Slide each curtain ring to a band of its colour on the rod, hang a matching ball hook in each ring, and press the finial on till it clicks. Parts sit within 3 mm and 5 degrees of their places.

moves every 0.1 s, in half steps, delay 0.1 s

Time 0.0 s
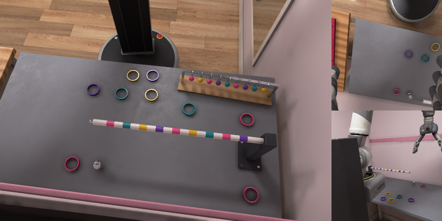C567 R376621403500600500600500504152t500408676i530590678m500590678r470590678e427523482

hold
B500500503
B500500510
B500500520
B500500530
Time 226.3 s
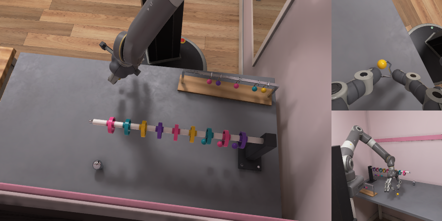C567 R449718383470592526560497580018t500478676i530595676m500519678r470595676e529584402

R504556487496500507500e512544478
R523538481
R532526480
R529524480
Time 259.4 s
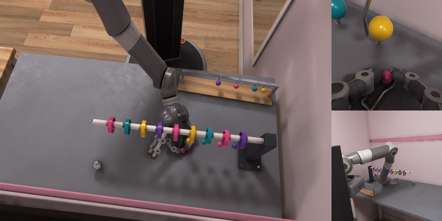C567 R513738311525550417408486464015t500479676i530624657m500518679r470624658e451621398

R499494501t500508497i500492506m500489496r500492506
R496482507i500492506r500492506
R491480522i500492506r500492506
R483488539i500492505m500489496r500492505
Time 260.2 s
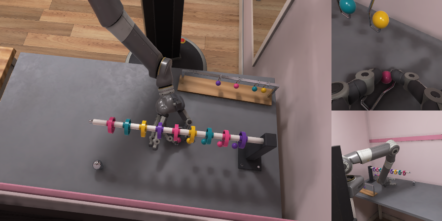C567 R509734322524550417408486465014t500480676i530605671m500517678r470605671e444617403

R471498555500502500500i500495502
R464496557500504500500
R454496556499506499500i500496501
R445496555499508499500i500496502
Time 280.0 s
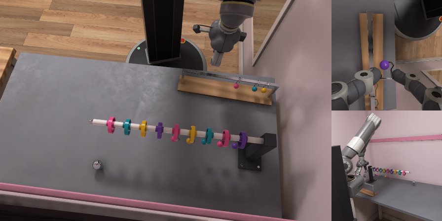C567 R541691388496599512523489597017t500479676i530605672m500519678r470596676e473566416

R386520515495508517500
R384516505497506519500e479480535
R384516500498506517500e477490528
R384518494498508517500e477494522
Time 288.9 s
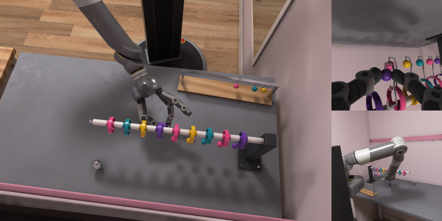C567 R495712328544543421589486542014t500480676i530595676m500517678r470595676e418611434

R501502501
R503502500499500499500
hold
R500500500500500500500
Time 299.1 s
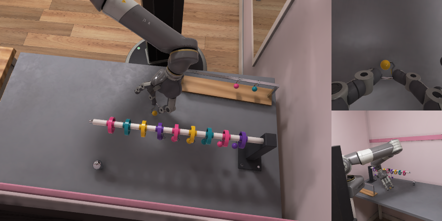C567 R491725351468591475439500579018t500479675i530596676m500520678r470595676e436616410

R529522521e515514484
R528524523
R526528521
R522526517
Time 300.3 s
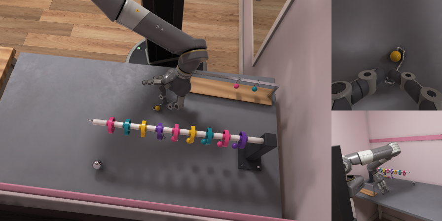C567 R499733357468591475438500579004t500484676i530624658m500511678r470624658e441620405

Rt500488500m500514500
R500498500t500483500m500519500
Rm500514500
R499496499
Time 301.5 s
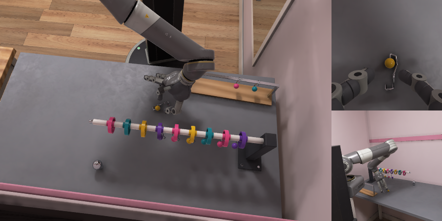C567 R496730355456589487457492590038t500468676i530625657m500530678r470625657e450615399

hold
R500500500
hold
R494506500500508500500
R489512498500518500500
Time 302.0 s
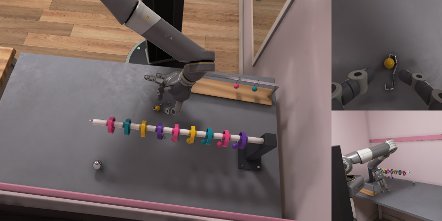C567 R495730355456589488459491591038t500468676i530625657m500530678r470625657e451615399

R484516496500524500500
R481520497500524500500e505514494
R480526498500516500500e497524497
R482530499e496524499
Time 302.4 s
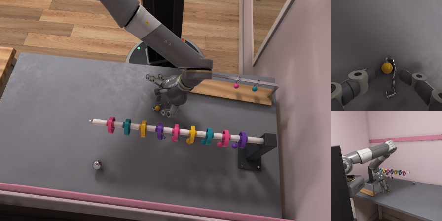C567 R492733355454589495473492596038t500468676i530625657m500530678r470625657e452617398

R487520499e499516499
R497506500500500500500e496504502
hold
R500502500t500499500
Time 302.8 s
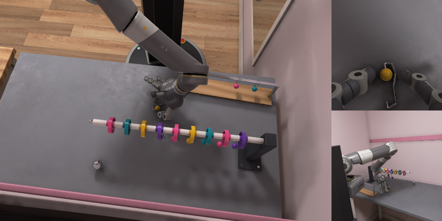C567 R490737354454589497476491597038t500469676i530625657m500530678r470625657e451620398

Rt500504500m500496500
Rt500505500m500494500
Rt500505500
Rt500505500m500494500
Rt500505500m500494500
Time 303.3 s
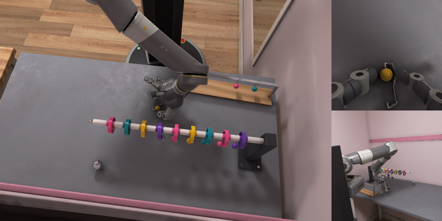C567 R490737354454589497476492597028t500473676i530625657m500524678r470625657e451620398

Rt500505500m500494500
Rt500505500m500494500
Rt500505500m500494500
Rt500501500m500498499
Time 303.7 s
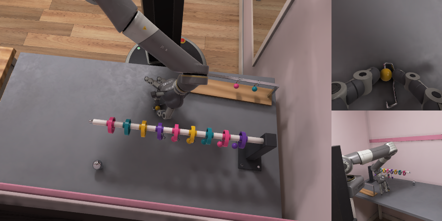C567 R490737354454589497476491597018t500477676i530625657m500519679r470625657e451620398

Rt500504498i500498502m500492496r500498501
Rt500507497i500493506m500486494r500494505
Rt500510496m500483493r500493506
R500498500t500509497i500492506m500487495r500492506
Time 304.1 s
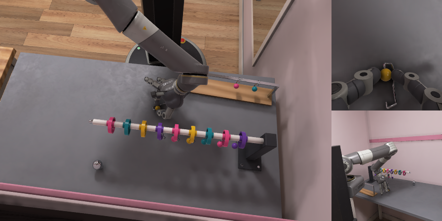C567 R490738355454589497476491597015t500478676i530621661m500516678r470621660e451620398

R500480500501496501500t500506498i500492506m500492497r500492506
R501460499502492504500t500504499i500492506m500494498r500492506
R504462498505482507500i500492505r500492505e508476500
R504476498509472511500i500493505r500492505e508492497
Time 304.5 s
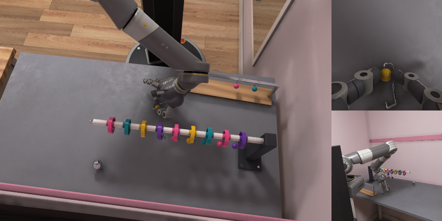C567 R490732354453588495472490595016t500478676i530611668m500517678r470612667e452615398

R503484497509468514500t500506498i500494504m500492497r500492505e514494494
R504486496508466512500t500507497i500494504m500490496r500492505e514494494
R504486498508466512500t500508497i500497502m500488496r500493504e508492497
R504486498508468512500t500509497i500498501m500487495e508494497
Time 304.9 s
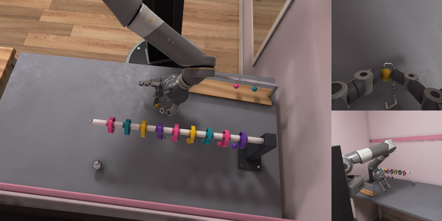C567 R491729354447584489453481586015t500478676i530605672m500517678r470603673e454614397

R503486497509468514500t500510496m500485494r500497501e508494497
R503486497509468514500r500497501e508494497
R504486498508468512500i500499500m500485494r500497501e503492500
R504486498509468511500i500498501r500497501e503496500
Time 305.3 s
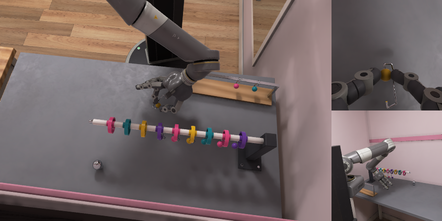C567 R491725353443580481435470570015t500479675i530603673m500516678r470597675e456613397

R503486497510466512500e499496501
R503488497508466512500i500497501e499498501
R503488500508468512500e494496503
R501486499508468512500e493496505
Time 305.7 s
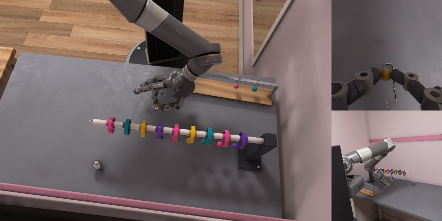C567 R492722352442576471422460549014t500479675i530600674m500516678r470594676e456612397

R503486497508468512500i500496501e492492506
R503486497508468512500e492494506
R504484498508468512500e488494508
R501484499509466511500e485498511
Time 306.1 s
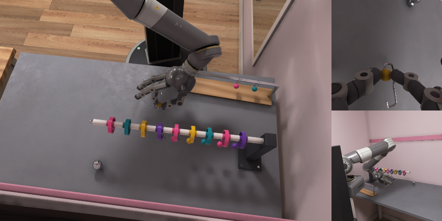C567 R493719351444572460417448522014t500479675i530595676m500516678r470594676e453611399

R500486497509466514500e478496512
R499486499508468512500
R497486497506468514500
R494486497508468515500
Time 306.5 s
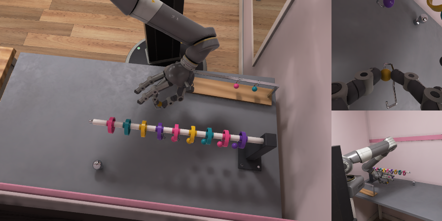C567 R493715350448570451421439497014t500479675i530594676m500516678r470594676e449609401

R493488499508470515500e478494515
R491488498506470517500e478496515
R489488498505468518500e480494517
R486488498505468518500e480490519
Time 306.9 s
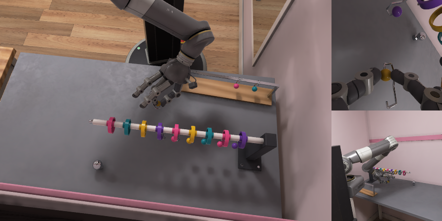C567 R492713350452567444430432478014t500479675i530594676m500516678r470594676e446608404

R484490499505470518500e480488519
R482490499504470520500e478488521
R480492501504470520500e477488522
R480492501502472518500e480486522
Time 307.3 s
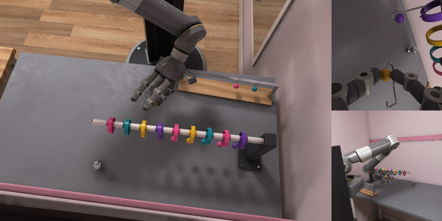C567 R488710349458562434452423458014t500479675i530594676m500516678r470594676e440605409

R487494499501484511500
R496498499502494504500
R500500500t500508497i500500501m500487495
Rt500505498i500499501m500492497
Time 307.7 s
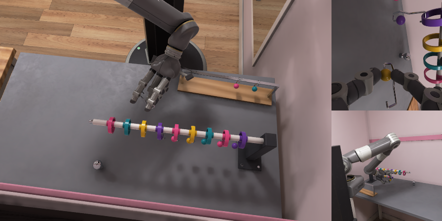C567 R485709349460560430463420453014t500479675i530594676m500516678r470594676e439603411

R499500501499500501500t500504499i500501500m500493498r500501499
R493498499500490508500i500503499r500503499
R484494499502478515500i500504498r500504498
R476490500502472521500t500506498m500491497r500503499e481480526
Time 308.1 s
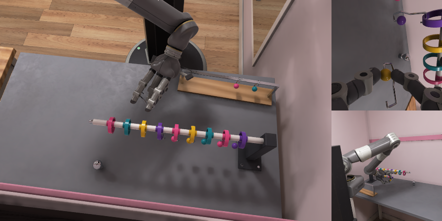C567 R485709349461559429466419451016t500478676i530596676m500517678r470595676e439603412

R477492501502470521500t500507498i500499500m500490496r500499500
R476492500502470521500t500508497m500488495r500498501
R479492500502470521500t500509497i500498501m500487495
R479492500504470520500t500510496i500498501m500486494r500498501
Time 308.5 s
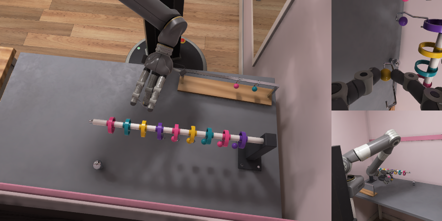C567 R480707349468555422492417445015t500478676i530597675m500516678r470597675e436597417

R477492498504472520500t500511496m500485494e493466529
R479492497502472521500e494470527
R481494497502470521500
R484494496500470521500
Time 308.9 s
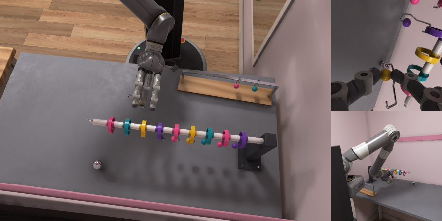C567 R475705348478552418518419444014t500479675i530595676m500516678r470595676e435590423

R486496495500472521500
R488498492500472521500
R492500490500470521500
R495502490498472520500
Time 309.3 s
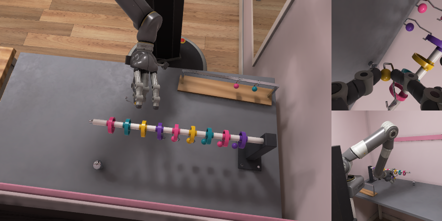C567 R472704347488549414544425451014t500479675i530595676m500516678r470595676e436584426

R497502489497472521500
R499504486495472523500e499502499
R502504486494472522500
R505506486495472520500
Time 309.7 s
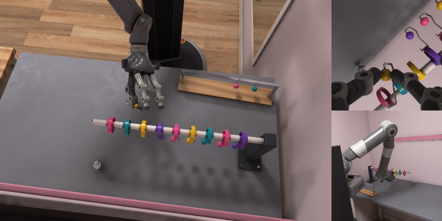C567 R472705344499546411566433465014t500479675i530595676m500516678r470595676e437583426

R508508483494472522500
R511510483492472520500
R511510483492472520500
R511510483492472520500
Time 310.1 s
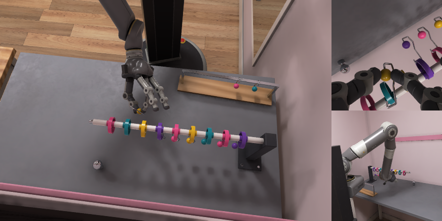C567 R474707340513542410583446487014t500479675i530595676m500516678r470595676e438585423

R512510481492472520500
R512510481494472522500
R512508481494472522500
R509508481492472520500
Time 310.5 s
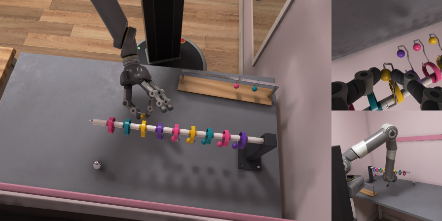C567 R477709336525540412591458506014t500479675i530595676m500516678r470595676e440587420

R511510483492472520500
R512510481494472522500
R512508481494472522500
R511506483494476519500
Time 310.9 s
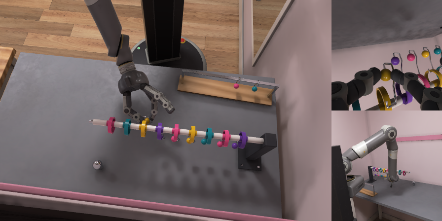C567 R479711332537541416592475529014t500479675i530595676m500516678r470595676e444588416

R506506487495482514500
R504504493
Rt500509497m500487495
R500498500500500500500t500505498i500499501m500492497r500499501
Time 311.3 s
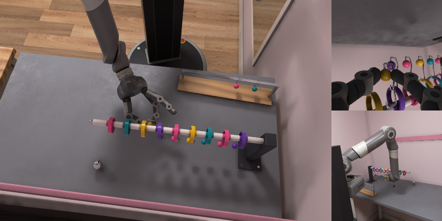C567 R481713329544542421590486542014t500479675i530595676m500516678r470595676e446589413

Rt500504499i500501500m500494498r500501500
Ri500503499r500503499
R499500486i500504498r500504498
R497498473499504499500
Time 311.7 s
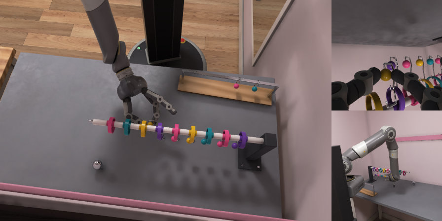C567 R481712329544542421590486542015t500478676i530597676m500517678r470596676e447589413

R497500468
R497500468500504500500
R492500476
R485500487500502497500i500501499r500501499
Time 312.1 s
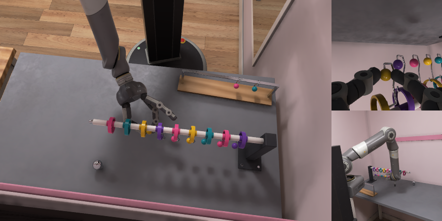C567 R481712323542541419590485540015t500478676i530599675m500517678r470599674e448591411

R480500495498502496500
R482500502498500496500
R487504502498500496500
R492512500500500494500
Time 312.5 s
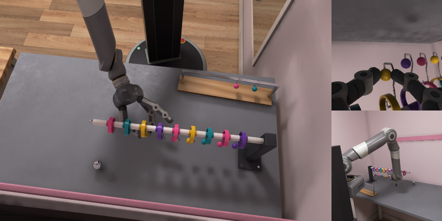C567 R477712321543540419590483539015t500478676i530600674m500517678r470599674e446592412

R497518500500500494500
R500518500498500496500
R501510501
hold
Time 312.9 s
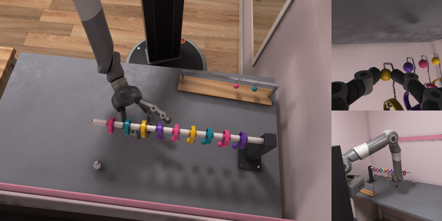C567 R476716321544538419590480540015t500478676i530600674m500517678r470600674e443597411

hold
hold
Rt500504499m500495499
Rt500502499m500498499
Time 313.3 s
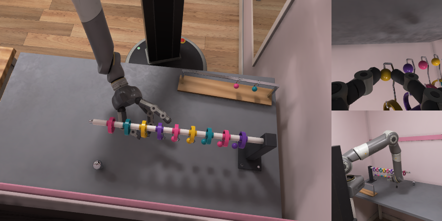C567 R476716321544537419590480540015t500478676i530600674m500517678r470600674e443597411

R499498501t500499500m500501500
R497498506501500499500t500498500m500502500
R491492519t500496500m500503500
R487484535500498500500t500495500m500504500
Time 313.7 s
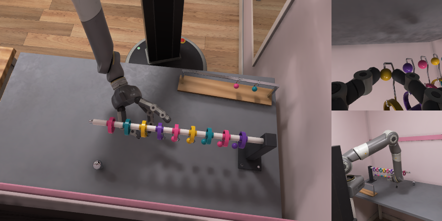C567 R476716322545538419589479540019t500477676i530600674m500519678r470600674e442597411

R508474548504488501500t500493500i500511494m500509500r500511494
R537470555510474501500t500495500i500518489r500518489
R568468556514464499500i500519488r500519488
R587470553517458499500i500513490r500513491
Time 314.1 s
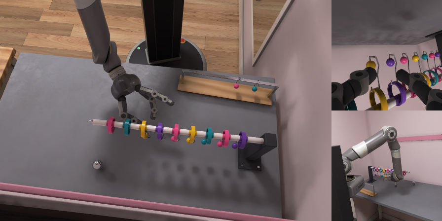C567 R480710333554542427584478550033t500470676i530613666m500527678r470613666e443589415

R596472549520456502500i500508494r500508494
R601476546522454506500i500505496r500504496
R605480539522454509500
R606484532523456510500i500501499r500503497
